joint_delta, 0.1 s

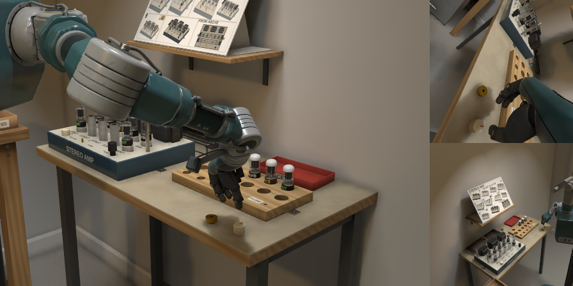R joints 93 134 -121 114 119 -43 -103, 208 -474 874, 26 -20 -95, 61 79 0, 39, tips 15 20 124, 23 74 125, 7 74 126, -10 40 66, -22 39 59. Torso joints 727. Base. Camera -825 -877 1361, 87 38 -31, 40 -92 1

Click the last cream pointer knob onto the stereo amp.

R529507473455512491456501t500499500i500500500m500500500r500500499l500500500 B500500500
